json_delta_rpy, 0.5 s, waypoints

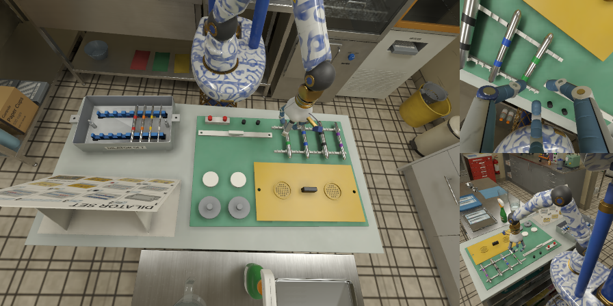R 400 261 101, -1 1 -100, 4 -100 -1, 38, tips 0 -27 146, 23 13 147, -23 14 147. Base. Camera 811 1 732, -42 7 -91, -2 100 8

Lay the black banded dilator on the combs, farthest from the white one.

{"arm": {"position": {"x": 4.3, "y": 156.1, "z": -17.1}, "rotation": {"roll": -0.5, "pitch": -0.7, "yaw": -0.4}, "thumb": {"thumb_x": 0.0, "thumb_y": -0.1, "thumb_z": 0.0}, "index": {"index_x": 0.1, "index_y": 0.1, "index_z": -0.1}, "middle": {"middle_x": -0.1, "middle_y": 0.1, "middle_z": 0.0}}, "base": {"forward": 0.1, "left": 0.1, "turn_left": 0.0}}
